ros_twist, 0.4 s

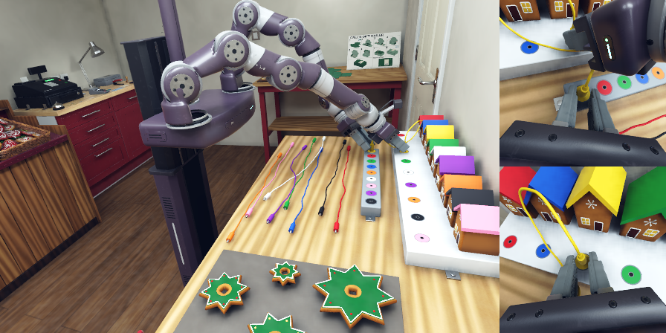R 644 163 913, 65 29 -70, 43 -90 2, 22. L 539 185 901, 65 -31 -69, -41 -91 2, 21. Base. Camera 543 -915 1359, -36 83 -43, 93 34 -11

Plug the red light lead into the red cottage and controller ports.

right_twist: {linear: {x: -0.017, y: -0.009, z: 0.045}, angular: {x: -0.05, y: 0.00, z: 0.02}}
right_gripper: {position: 0.022}
left_twist: {linear: {x: -0.017, y: 0.007, z: 0.045}, angular: {x: 0.04, y: -0.01, z: -0.02}}
left_gripper: {position: 0.022}
cmd_vel: {linear: {x: 0.000, y: 0.000}, angular: {z: 0.000}}
